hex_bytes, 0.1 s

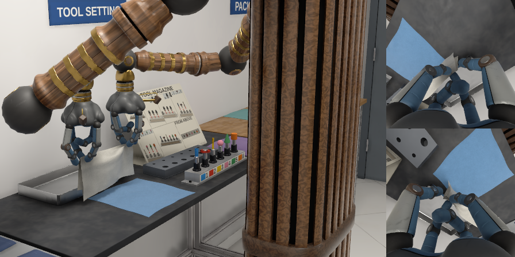R -229 486 1766, 0 100 -1, -54 -1 -84, 0, tips 0 -39 179, 10 -1 177, 0 -26 113, -9 0 177. L -339 486 1594, 0 100 0, -55 0 -84, 0, tips 0 40 179, 10 -1 177, 0 26 113, -10 0 177. Base. Camera 648, 0 24 97, 100 0 0

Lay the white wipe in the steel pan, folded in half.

7F68037C1800800800FFF8008008008008008008008008008008008007FA7FC7B8800800800FFF800800800800800800800800800800800800800800800
